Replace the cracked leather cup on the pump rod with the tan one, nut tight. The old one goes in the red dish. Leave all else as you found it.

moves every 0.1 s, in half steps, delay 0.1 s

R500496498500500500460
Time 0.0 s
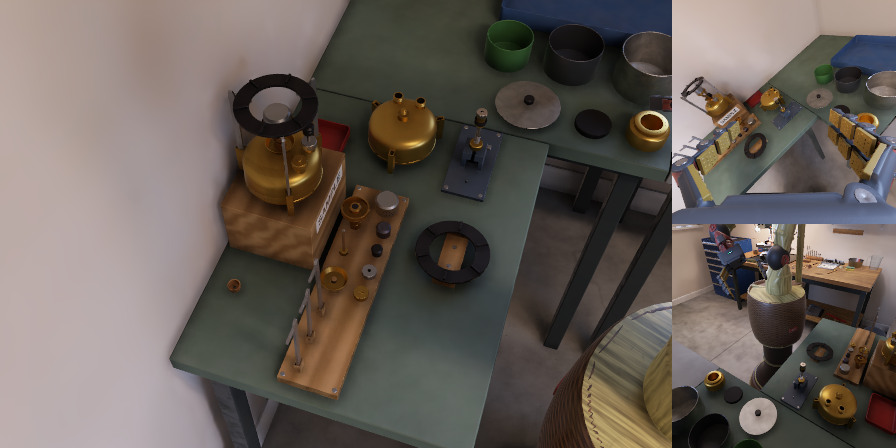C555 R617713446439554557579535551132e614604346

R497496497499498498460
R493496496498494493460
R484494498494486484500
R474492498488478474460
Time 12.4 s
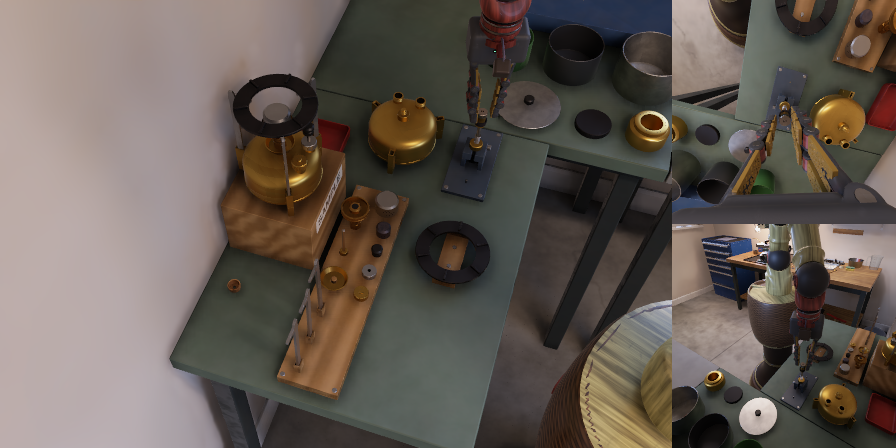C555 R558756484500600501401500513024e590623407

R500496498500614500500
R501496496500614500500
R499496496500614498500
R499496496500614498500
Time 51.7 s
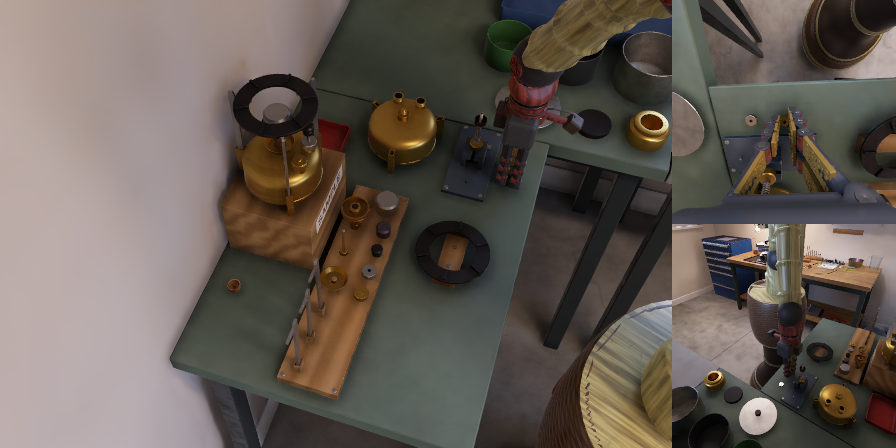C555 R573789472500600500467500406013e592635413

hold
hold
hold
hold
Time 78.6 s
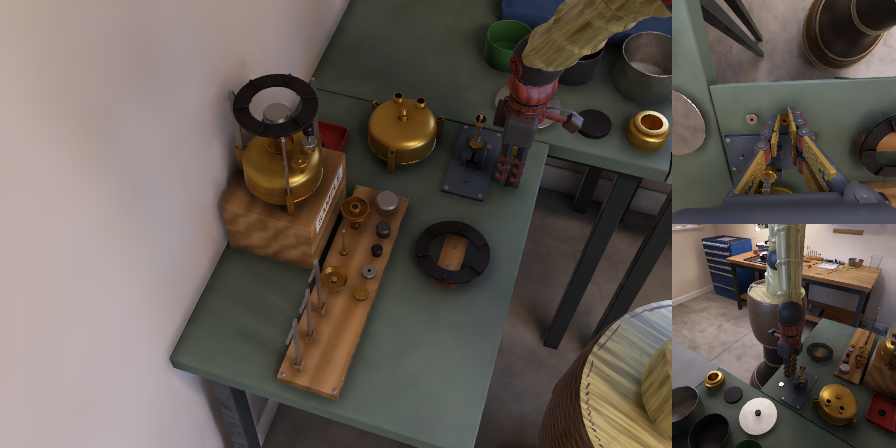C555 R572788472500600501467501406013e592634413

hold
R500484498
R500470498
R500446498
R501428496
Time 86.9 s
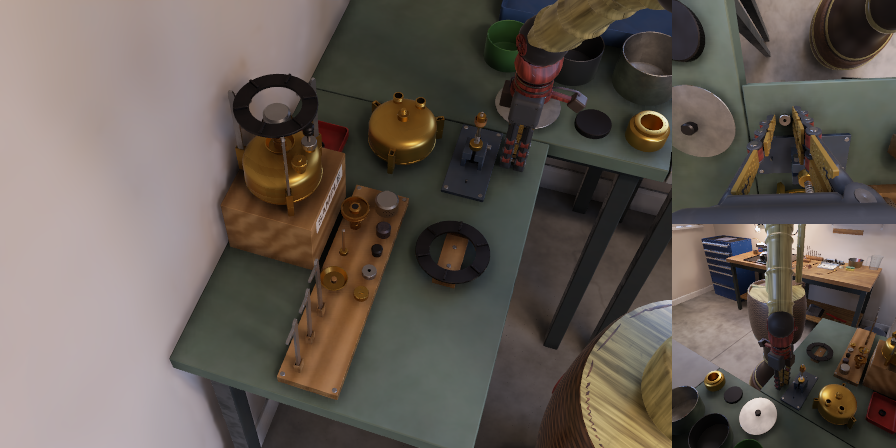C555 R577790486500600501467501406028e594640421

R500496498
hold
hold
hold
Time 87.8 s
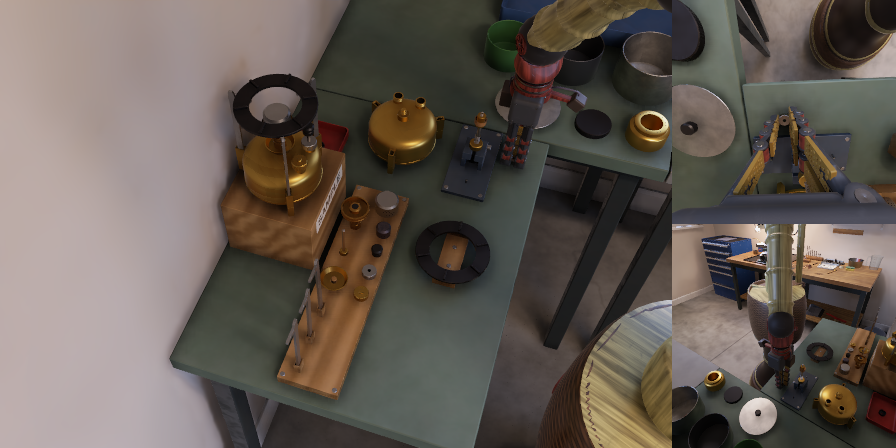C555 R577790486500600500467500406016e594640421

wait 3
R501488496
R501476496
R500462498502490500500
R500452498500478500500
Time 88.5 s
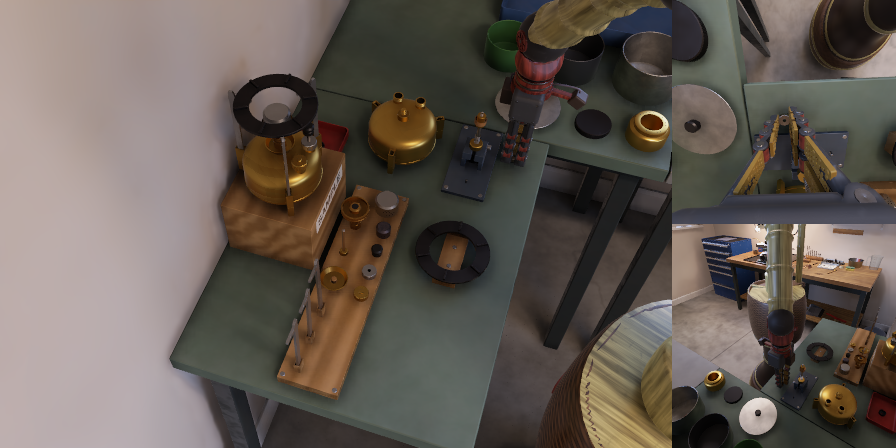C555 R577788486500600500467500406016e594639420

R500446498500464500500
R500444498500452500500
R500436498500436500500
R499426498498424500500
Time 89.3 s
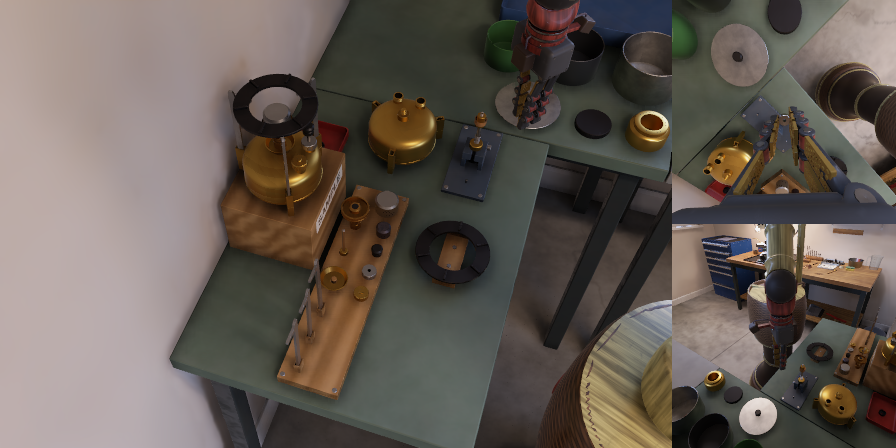C555 R577759486500600501557501418016e598625407

R462450495498404500500
R448468494500406500500
R440486492500416500500
R442494492500428500500
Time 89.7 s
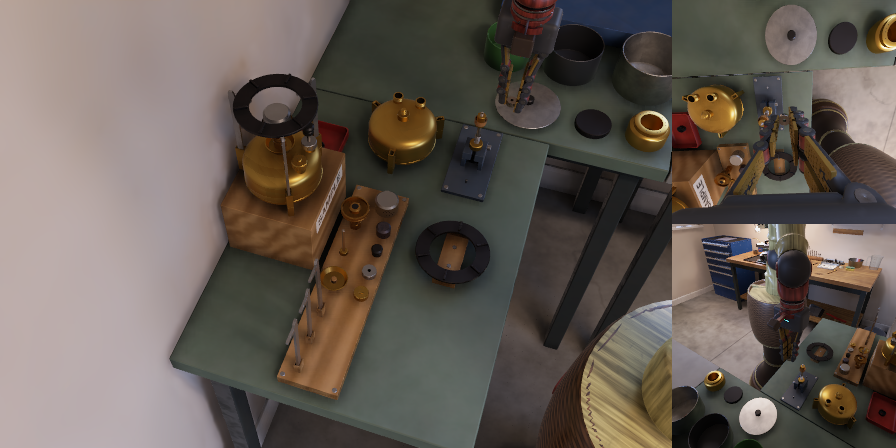C555 R568750485501600501596499473016e596621403

R452500493500442502500
R465504494500456502500
R481512493500474502500
R493516496500488500500
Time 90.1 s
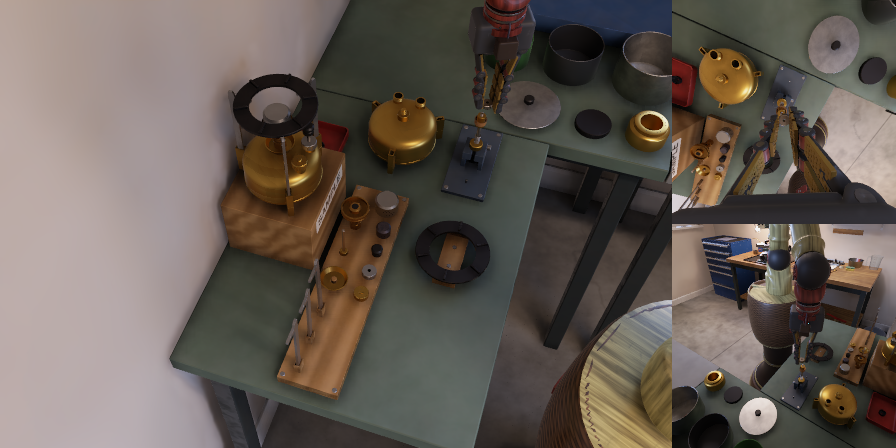C555 R558751484501600500599499512016e591623404

R499510498
hold
hold
hold
hold
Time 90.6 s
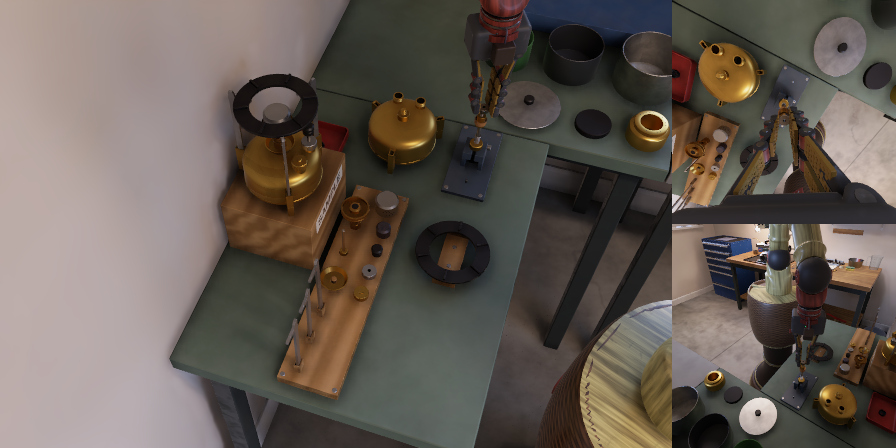C555 R558753484501600500599499515016e590624405

R500498498
R498502500
R498504500
R499506498
R500506498
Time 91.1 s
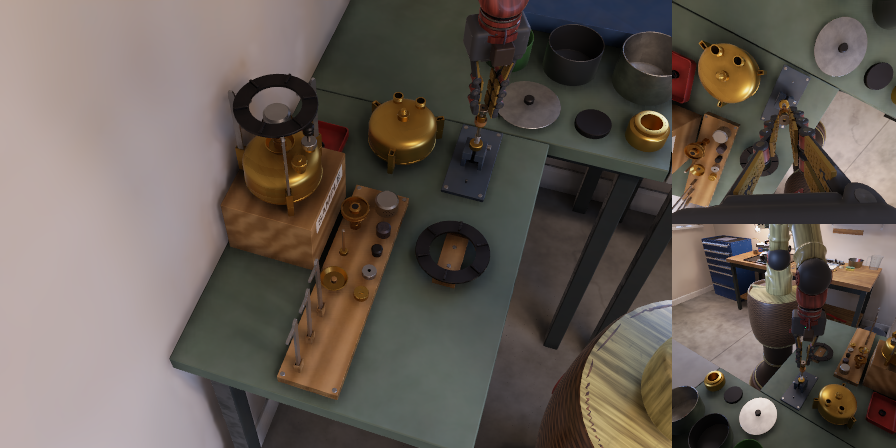C555 R558754484501600500599499515016e590624405

R501504496
R500502498
hold
hold
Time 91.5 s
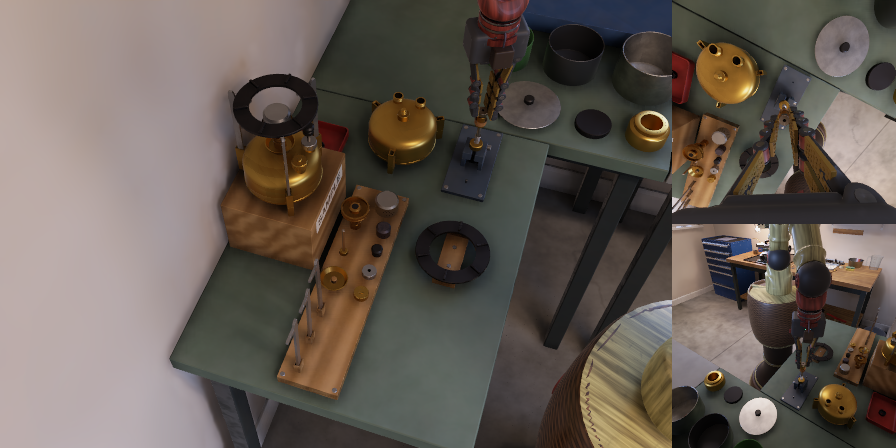C555 R558756484501600500599499515016e589625406

R500498498502524500500
R500498498502550500500
R500498498500580500500
R500498498500600500500
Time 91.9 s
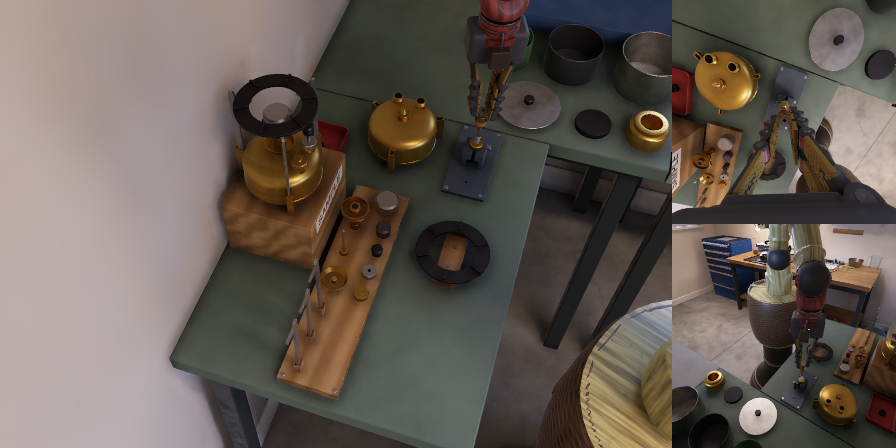C555 R558756484501600501600500497016e590625406

R500498498500610500500
R500498498500614500500
R500498498500614500500
R500498498500614500500
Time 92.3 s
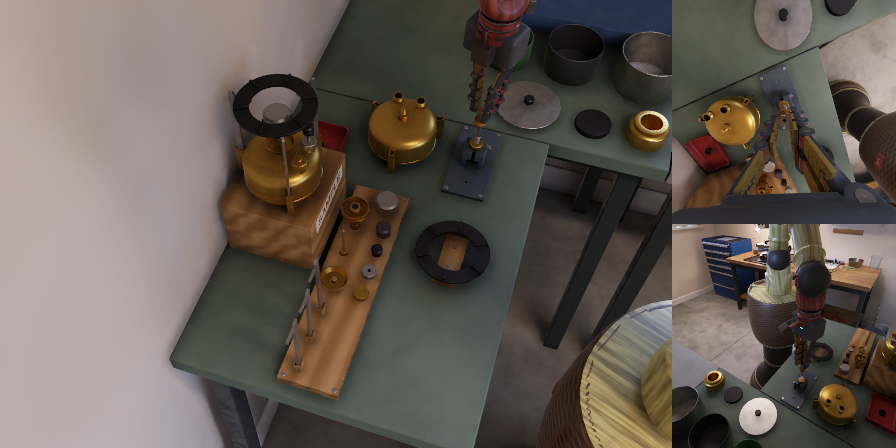C555 R558756485500600500570500429016e590625406

R500498498500614498500
R500498498500614498500
R500498498502614500500
R500498498502614500500
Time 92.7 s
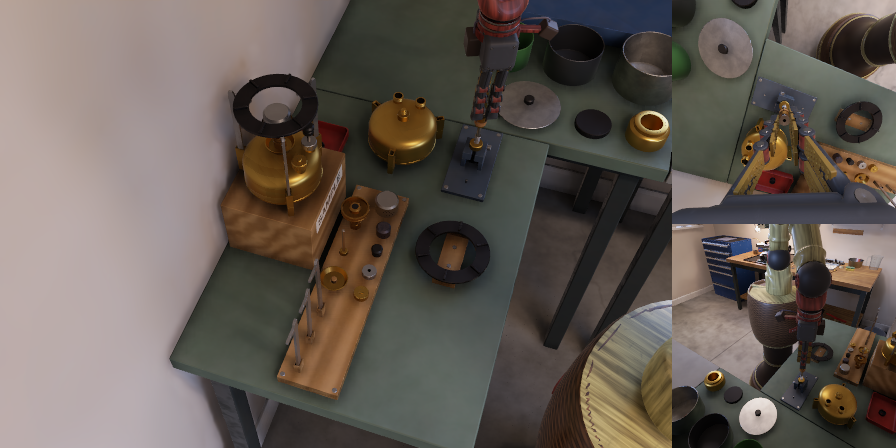C555 R558756485501600500495500400016e589625406

R500498498500614500500
R500498498500614500500
R501498496502614500500
R501498496502614500500
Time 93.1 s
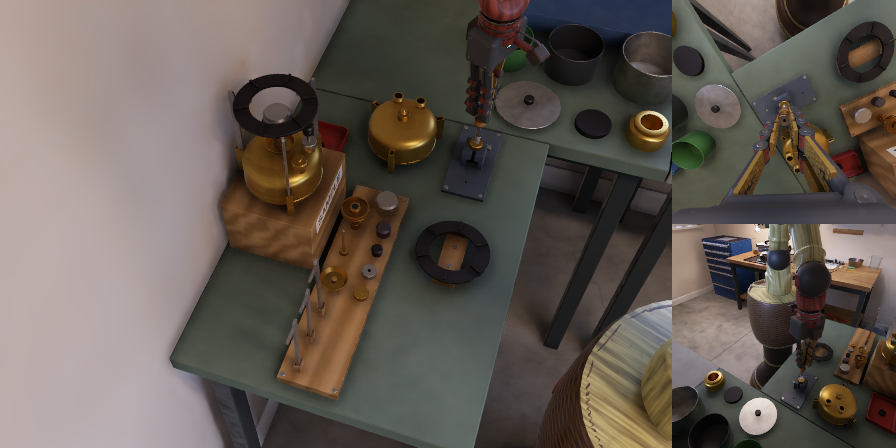C555 R558756485501600500423501436016e590625406

R501498496500614500500
R501498496500614500500
R501498496502614500500
R499498498502612500500
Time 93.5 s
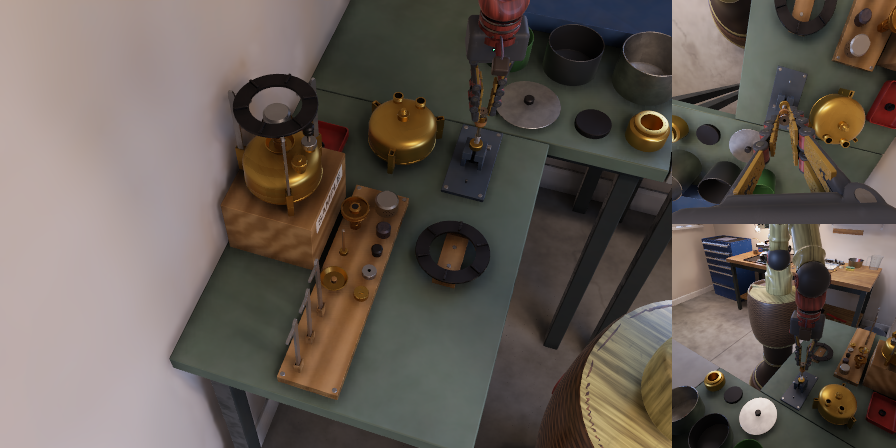C555 R558756485501600500401501514016e590625406

R499498498500612500500
R499498498500614500500
R499498498502614500500
R499498498502614500500
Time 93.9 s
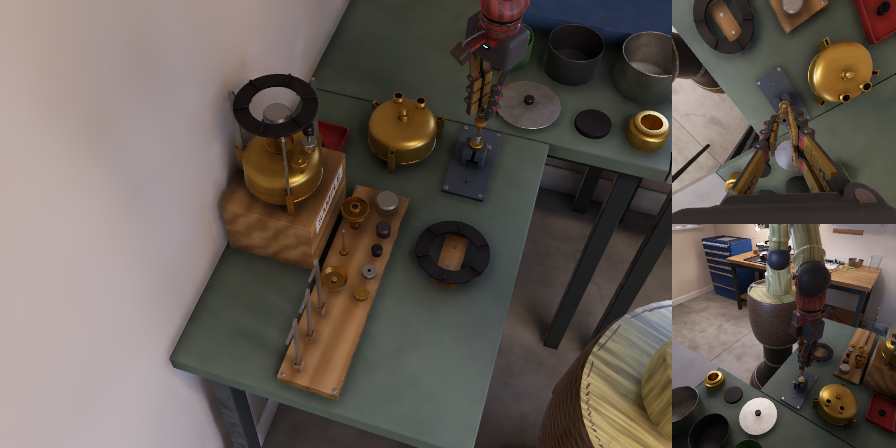C555 R558756484501600500443500582016e590625406

R499498498502614500500
R499498498500614500500
R499498498500614500500
R500498498502610500500
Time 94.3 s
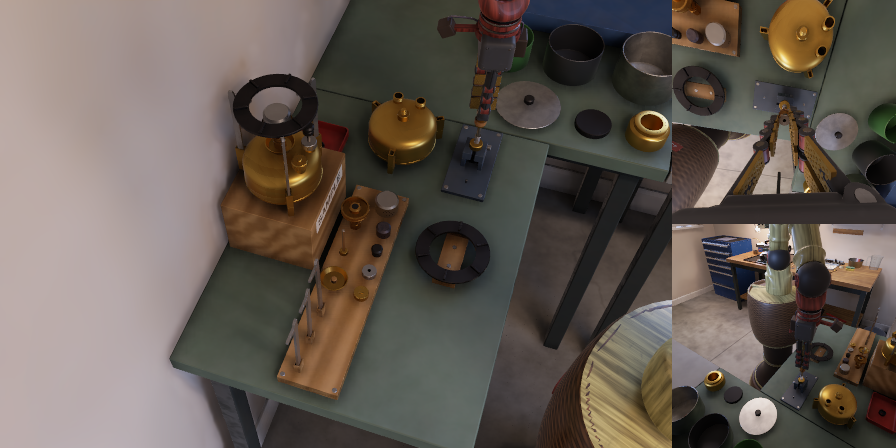C555 R558756484501600500522500598016e590625406

R500498498502592500500
R500498498500566500510
R500498498500536500508
hold
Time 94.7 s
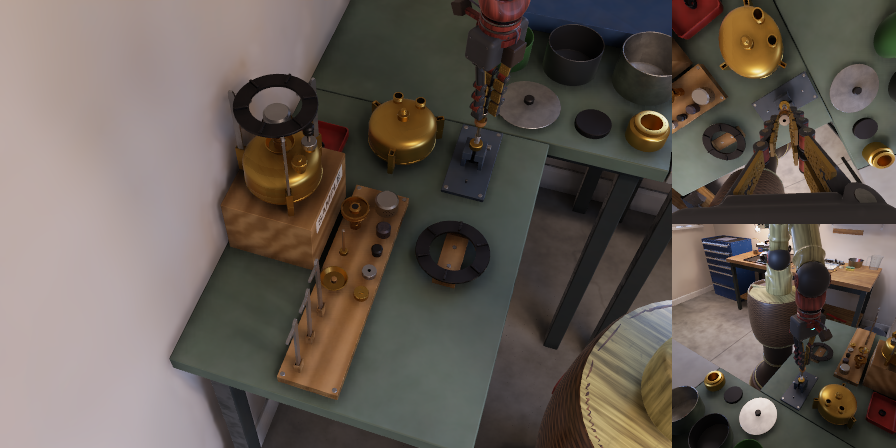C555 R558756484500600500574500567016e590625406

hold
hold
hold
hold
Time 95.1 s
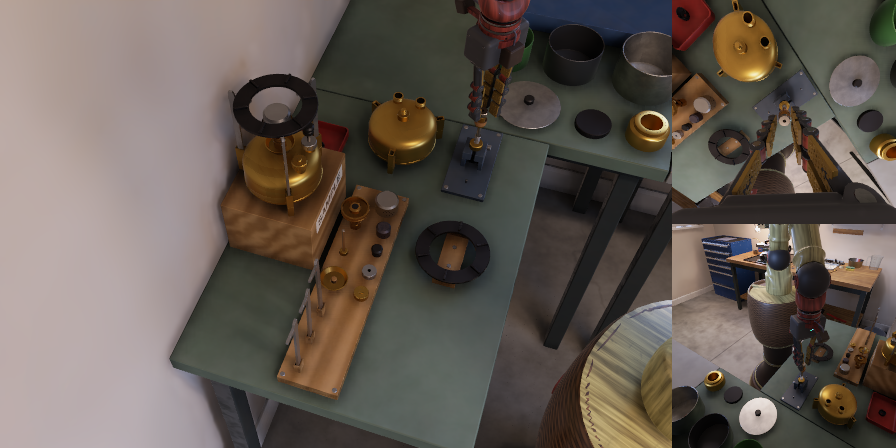C555 R558756484500600500581500559023e590625406

hold
R500496498500478500500
R500496498500450500500
R500496498500420500500
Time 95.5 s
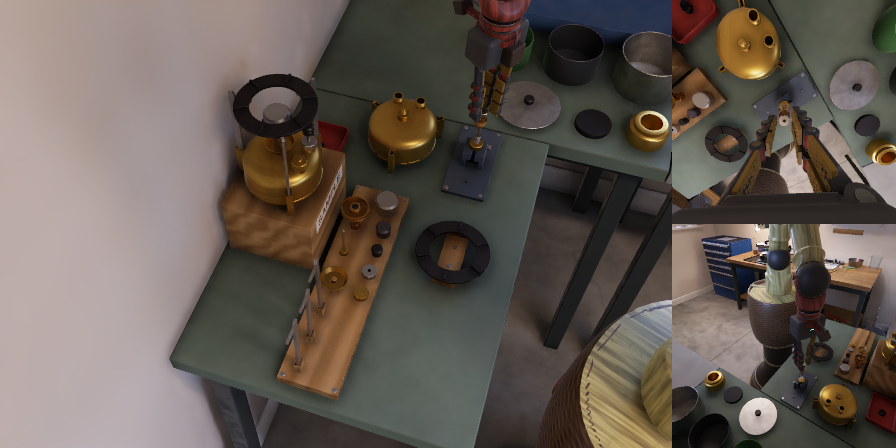C555 R558756485500600500574500567024e590625406

R501496496500400500500
R501496496500390500500
R501496496500386500500
R500496498500386500500
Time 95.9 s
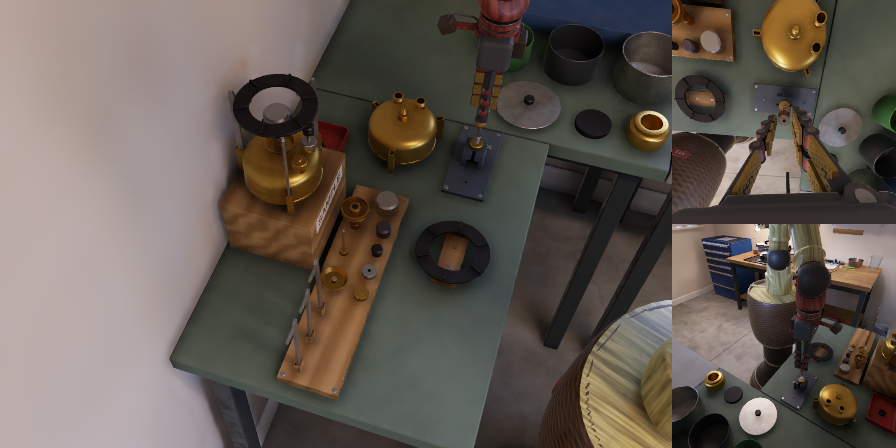C555 R558756484501600500511500599024e590625406

R500498498500386500500
R500498498500386502500
R501496496500386502500
R502496499500386500500
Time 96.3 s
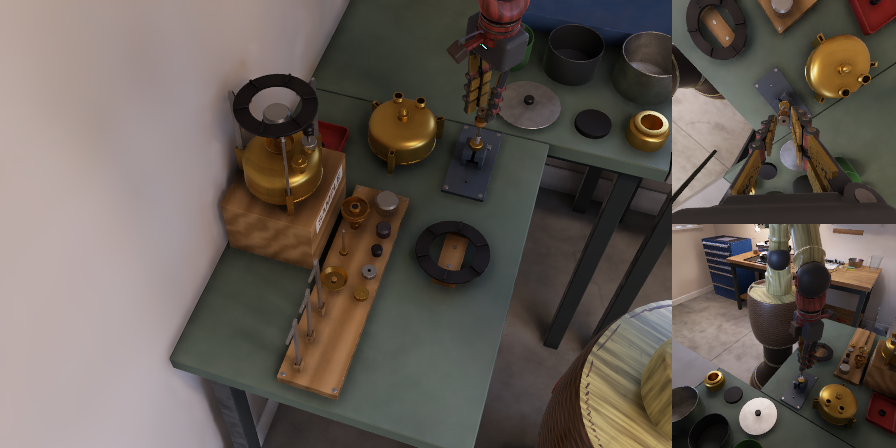C555 R558756484501600500442500581024e590625406

R500496498500386500500
R500496498500386500500
R500496498500386500500
R500496498500388500500
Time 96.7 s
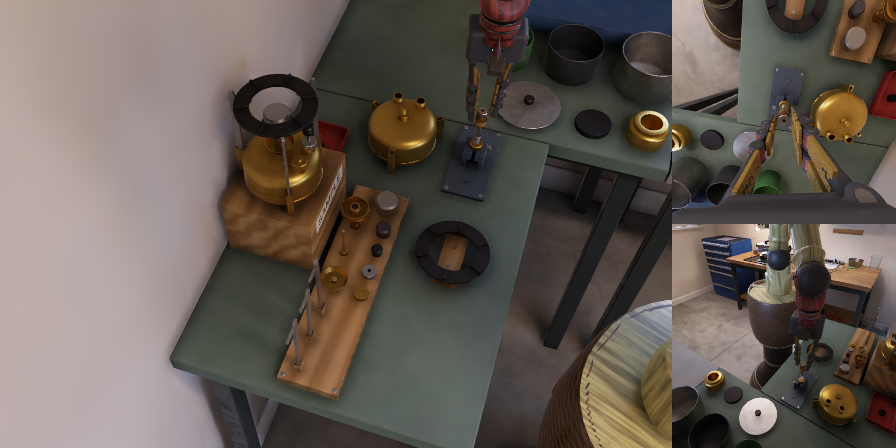C555 R558756485500600501400500501024e590625406

R500496498500388500500
R500496498500386500500
R500498498500386500500
R500498498500386500500
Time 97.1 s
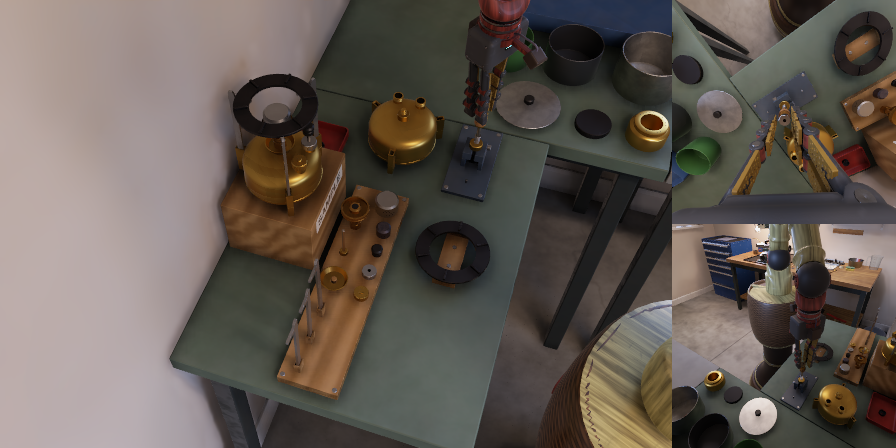C555 R558756485501600501431501428024e590625406

R499496498500386500500
R499496498500386500500
R499496496500386500500
R501498496500386500500
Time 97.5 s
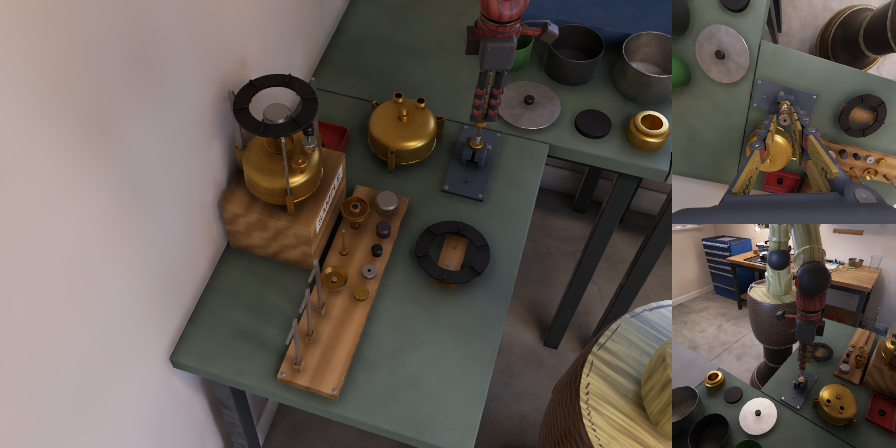C555 R558756485501600501496501400024e590625406

R501496496500386500500
R500496498500386500500
R499496498500386500500
R499498498500388500500
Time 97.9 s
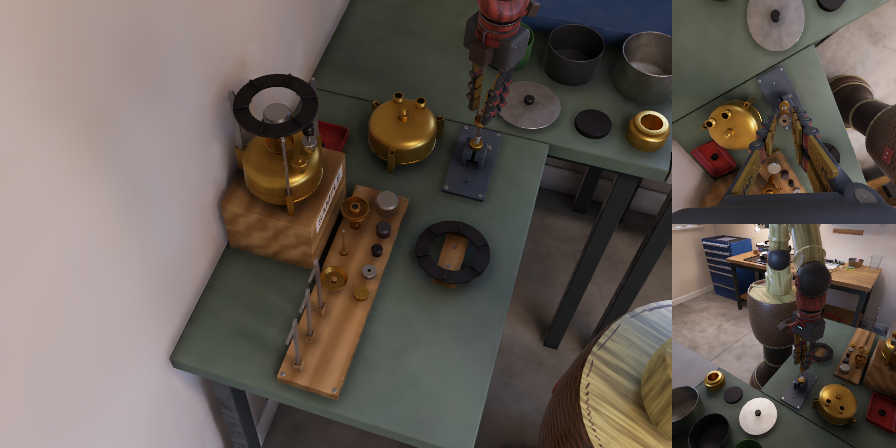C555 R558756485501600501578500438024e590625406

R501496496500390500488
R501496496500408502500
R501496496500438502500
R500498498500488500500
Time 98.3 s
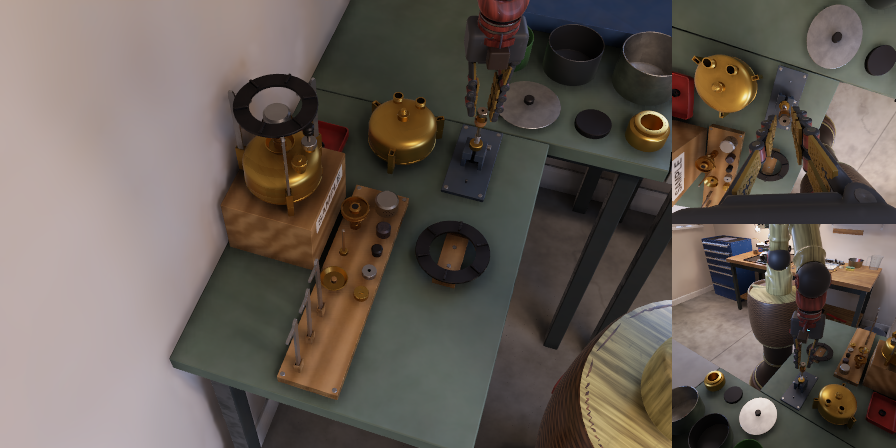C555 R558756485500600501600500499024e590625406

R500496498500536500500
R500496498500576500500
R500496498500600500500
R500496498500612498495
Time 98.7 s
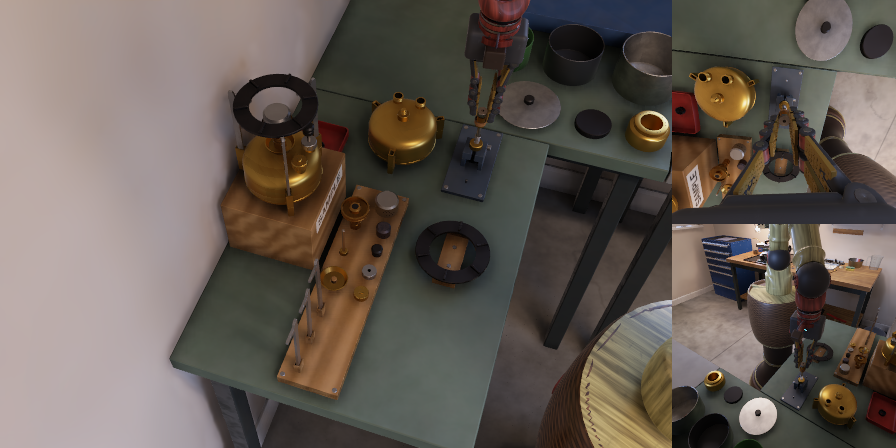C555 R558756485500600500596500473016e590625406

R500496498500614498500
R500496498500614500500
R500496498502614500500
R500496498502614500500
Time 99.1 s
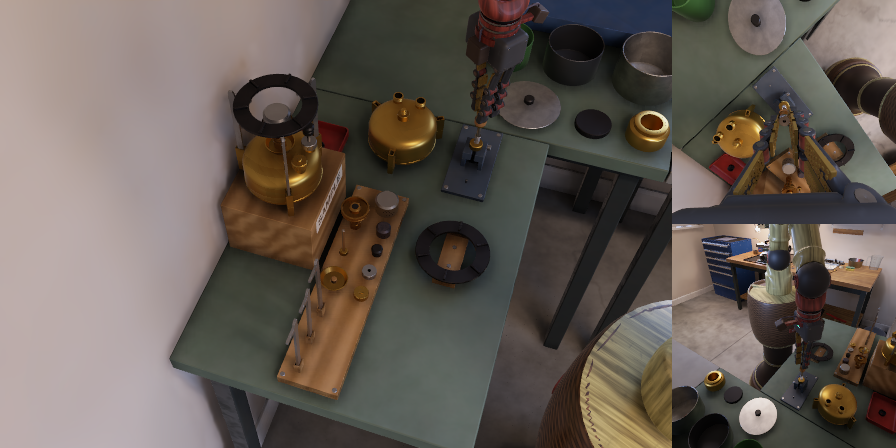C555 R558756485500600500554500416016e590625406

R500496498500614500500
R500496498500614500500
R500496498500614500500
R500496498502614500500
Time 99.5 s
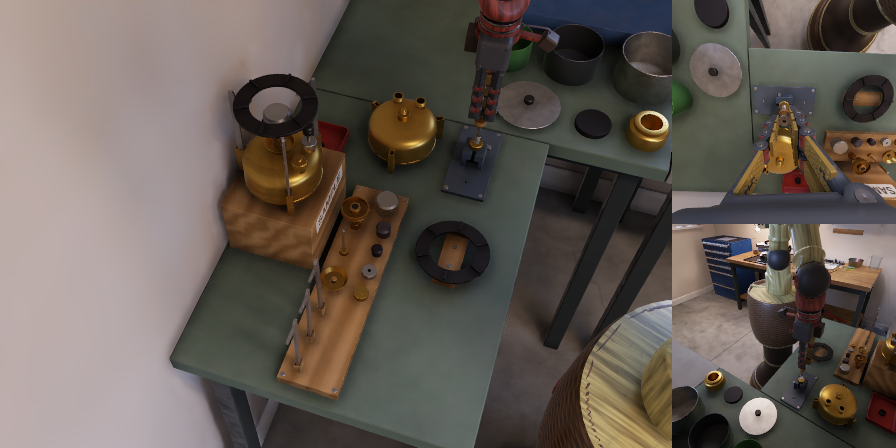C555 R558756485501600500465501407016e590625406

R500496498502614500500
R500496498500614500500
R500496498500614500500
R500496498500614500500
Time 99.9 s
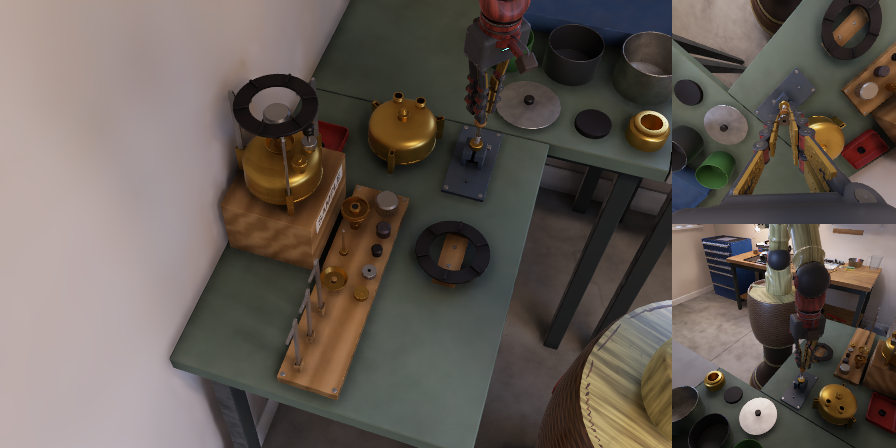C555 R558756485500600500411500454016e590625406

R500496498502612500500
R500496498502614499500
R500496498500614498500
R500496498500614500500
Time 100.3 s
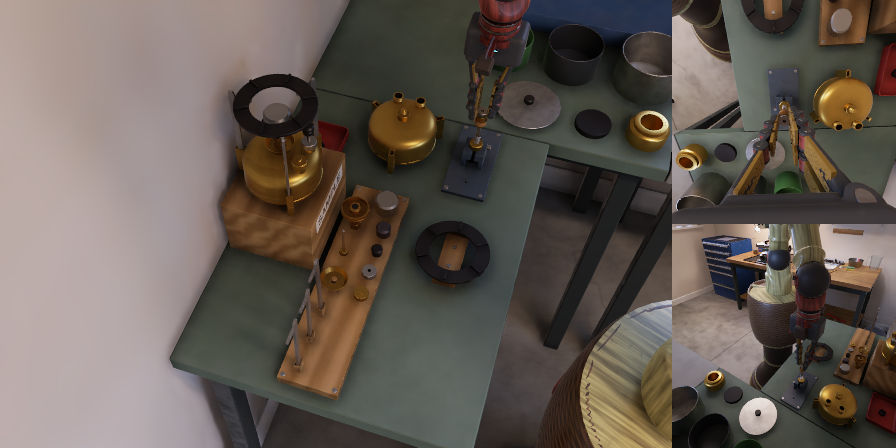C555 R558756484501600501410500543016e590625406

R500496498502614500500
R500496498502614500500
R500496498502614500500
R500496498500614500500
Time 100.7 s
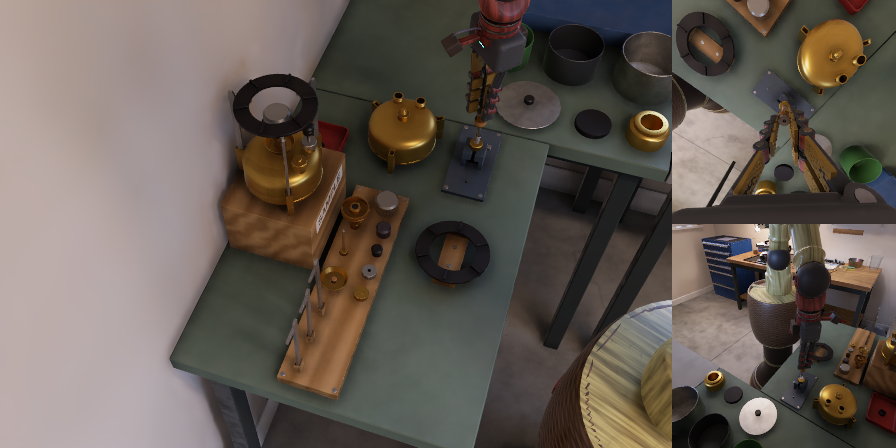C555 R558756484500600500471500596016e590625406

R500496498500614500500
R500496498502614499500
R500496498502610499500
R500496498500590500500
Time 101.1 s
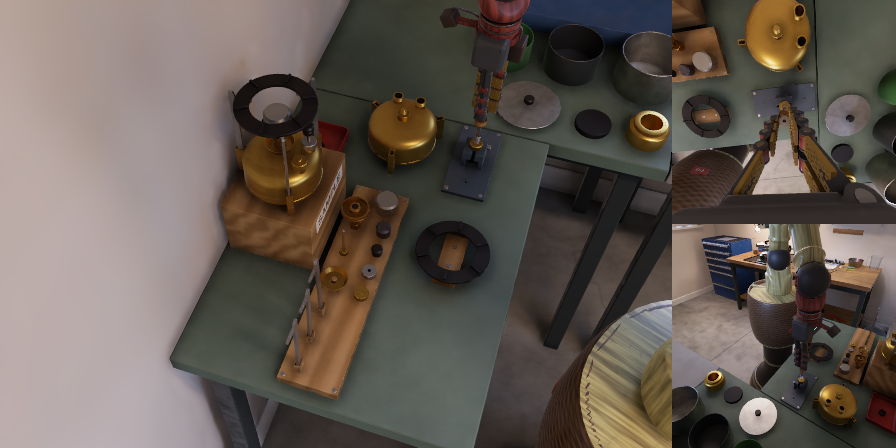C555 R558756484501600501551499586016e590625406

R500496498500566500510
R500496498500536500508
hold
hold
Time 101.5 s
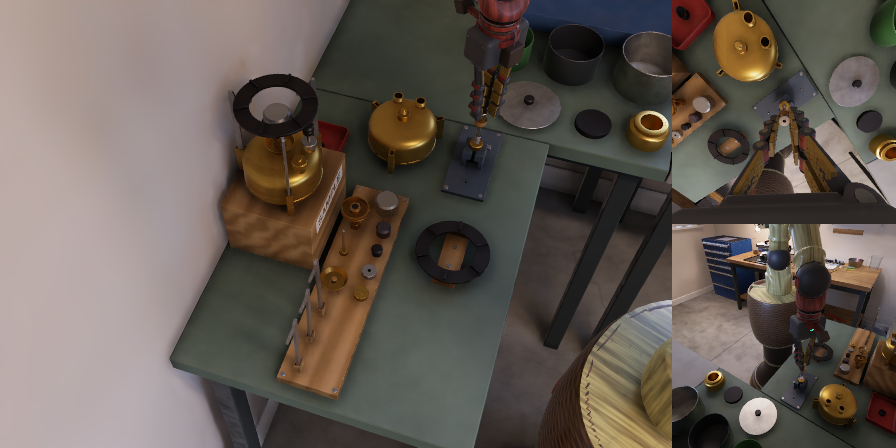C555 R558756485500600500581500559019e590625406

hold
hold
hold
hold
R501496496500478500500
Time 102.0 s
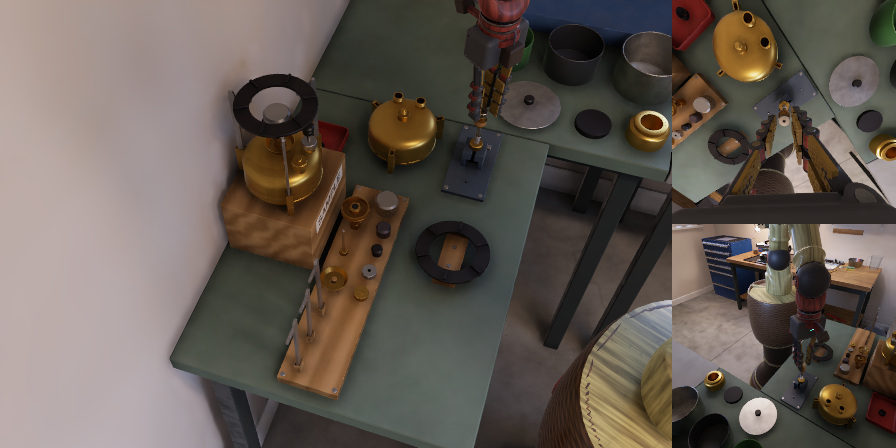C555 R558756485500600500581500559024e590625406

R501496496500450500500
R500496498500420500500
R500498498500400500500
R501498496500390500500
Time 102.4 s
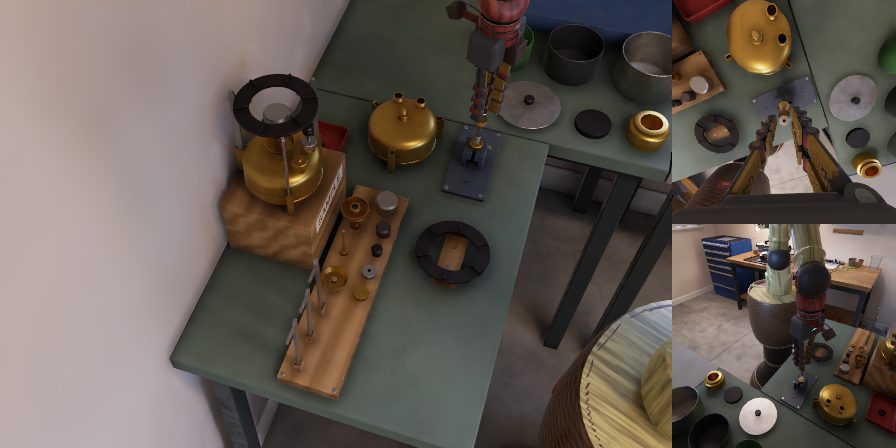C555 R558756484501600500557499582024e590625406

R501496496500386500500
R501496496500386502500
R500496498500386502500
R502496499500386500500
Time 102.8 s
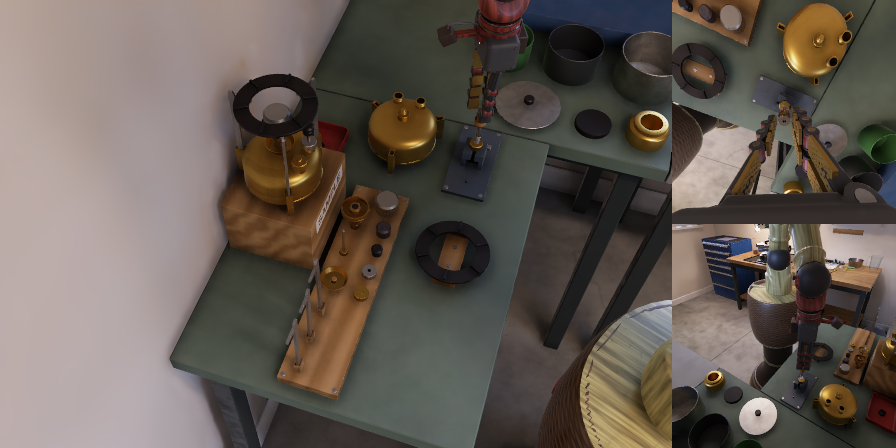C555 R558756484501600500489500599024e590625406

R500496498500386500500
R500496498500386500500
R500496498500386500500
R500496498500386500500
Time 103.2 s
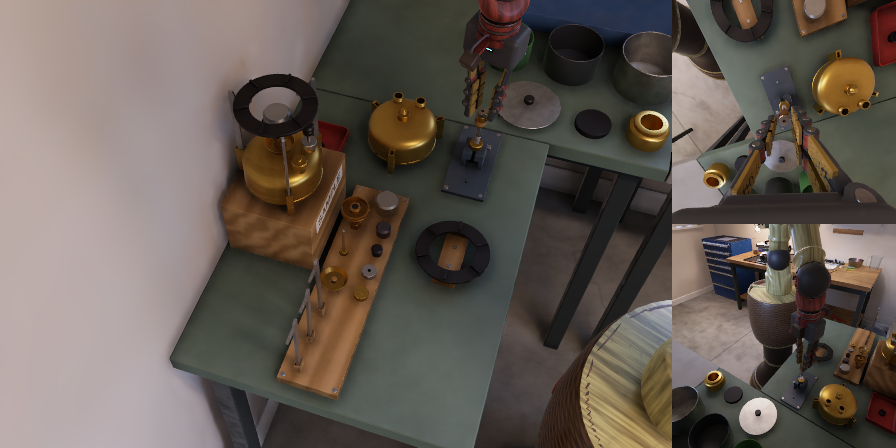C555 R558756484501600500420500559024e590625406

R500496498500388500500
R500498498500388500500
R500498498500386500500
R500496498500386500500
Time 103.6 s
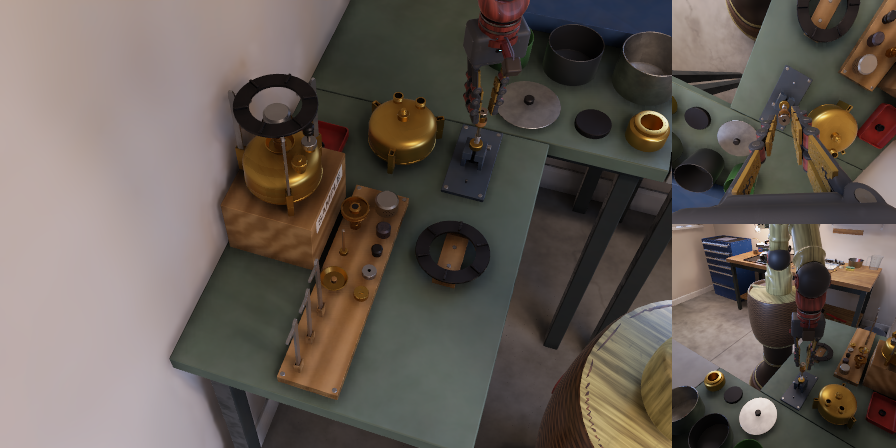C555 R558756485501600501404501471024e590625406

R500496498500386500500
R500496498500386500500
R500496498500386500500
R499496498500386500500
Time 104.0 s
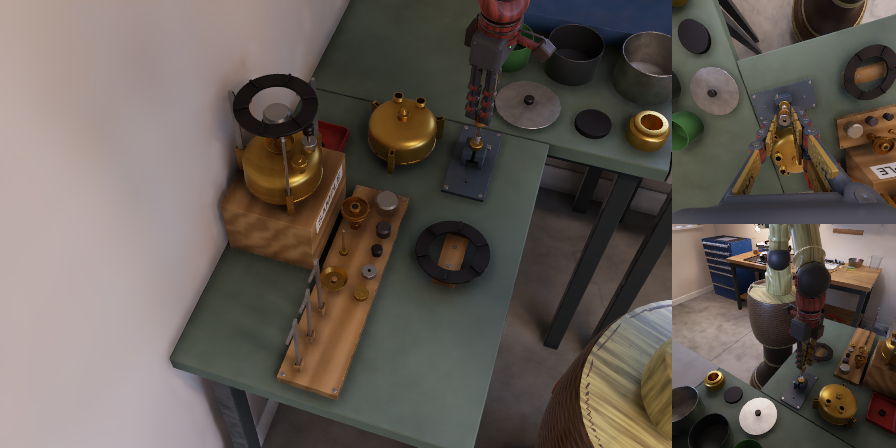C555 R558756485501600501457501410024e590625406

R499496496500386500500
R499498496500386500500
R500496498500386500500
R500496498500386500500
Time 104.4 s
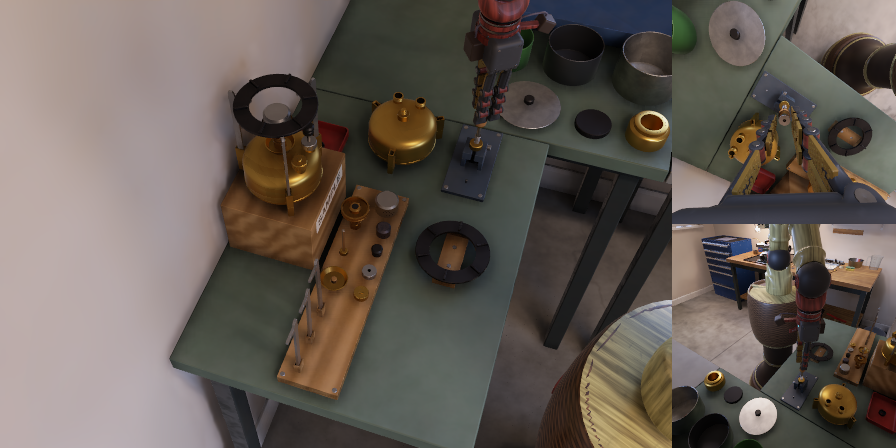C555 R558756485500600501537501407024e590625406

R500496498500388500500
R501498496500388500500
R499498496500390500488
R499496496500408500500
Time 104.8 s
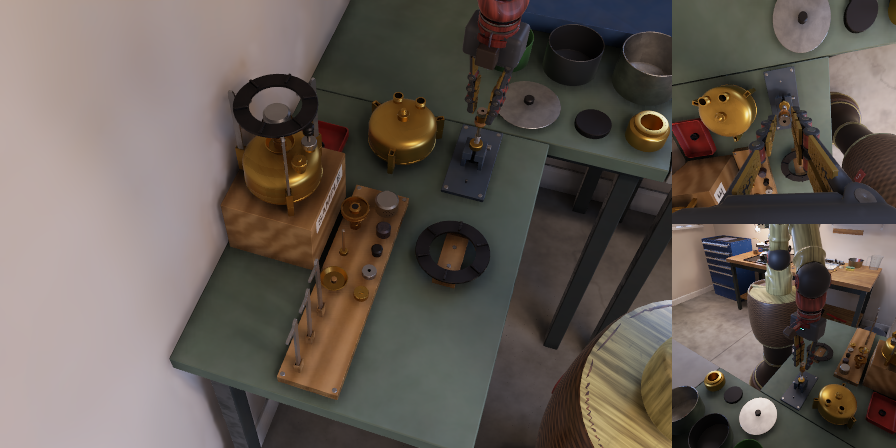C555 R558756485501600501593500464024e590625406

R501496496500436500500
R500496498500488500500
R500496498500536500500
R500496498500576500500
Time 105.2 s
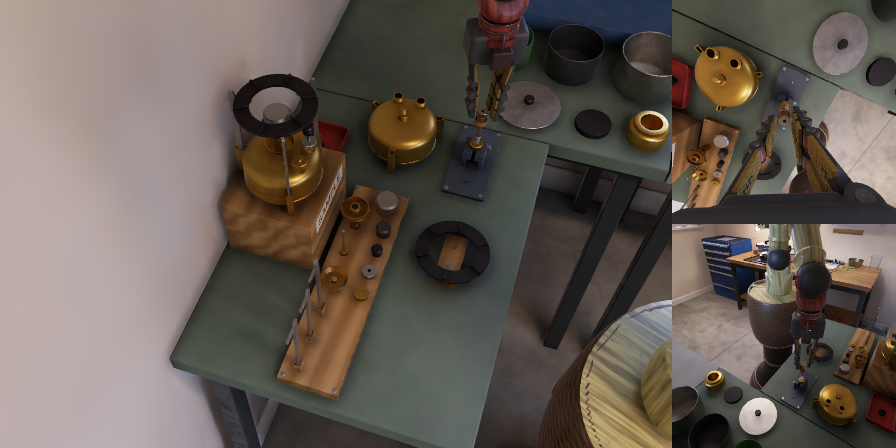C555 R558756485501600501600499507023e589625406

R500496498502600500500
R500496498502612500500
R500496498500614500495
R500496498500614500500
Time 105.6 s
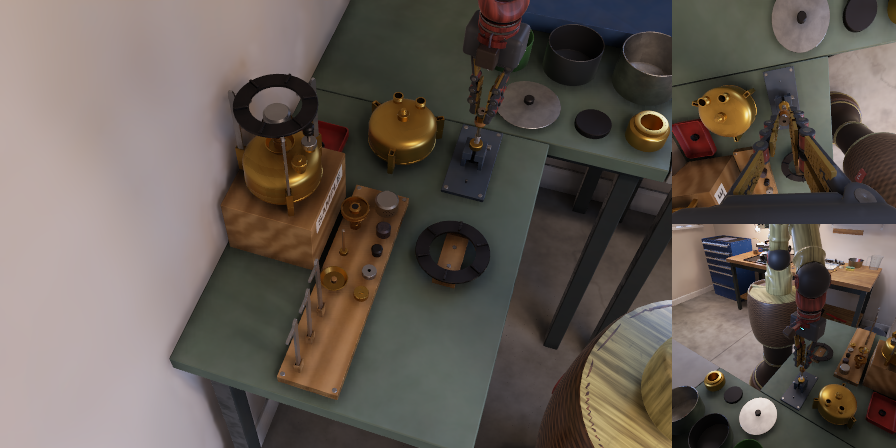C555 R558756485500600501583500445016e590625406

R500496498500614500500
R500496498500614500500
R500496498500614500500
R500496498502614500500
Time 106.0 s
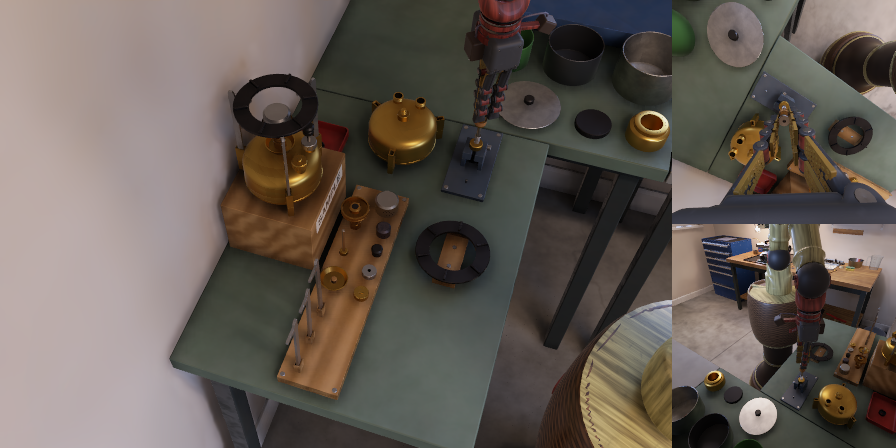C555 R558756485500600500516500401016e590625406

R500496498502614500500
R500496498500614500500
R500496498500614500500
R500496498500614500500
